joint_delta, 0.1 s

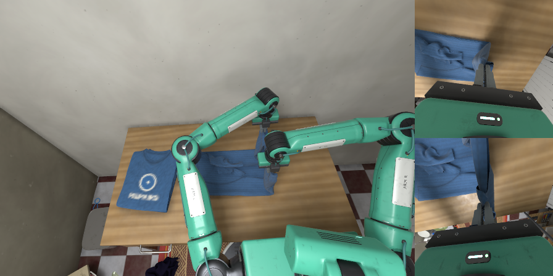R joints 118 20 -95 114 -64 88 94, 421 -12 247, -1 -7 -100, -5 -100 7, 4. L joints 104 12 -89 77 -76 93 62, 628 -27 246, 0 -8 -100, -6 -100 8, 3. Torso joints 547. Base. Camera 89 211 1049, 55 3 -84, -7 -99 -8

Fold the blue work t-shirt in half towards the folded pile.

R507533493523504502510498 L499461502472499498486498 B501505521
